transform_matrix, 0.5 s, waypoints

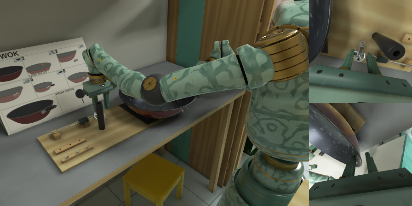R 363 37 99, 17 67 -72, -71 -42 -56, 28. L 635 307 64, 0 0 -100, 20 98 0, 34. Base. Camera 24 830 537, 49 -71 -50, -82 -57 1
right matrix: 0.681 -0.714 0.165 0.363 -0.606 -0.422 0.674 0.037 -0.411 -0.559 -0.720 0.099; gripper: 0.028
left matrix: -0.979 0.204 0.003 0.635 0.204 0.979 0.004 0.307 -0.003 0.005 -1.000 0.064; gripper: 0.034
base: 0.000 0.000 0.000

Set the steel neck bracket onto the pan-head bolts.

right matrix: 0.681 -0.714 0.165 0.363 -0.606 -0.422 0.674 0.037 -0.411 -0.559 -0.720 0.098
left matrix: -0.979 0.203 0.004 0.637 0.203 0.979 0.005 0.308 -0.003 0.005 -1.000 0.050; gripper: 0.024
base: 0.000 0.000 -0.001
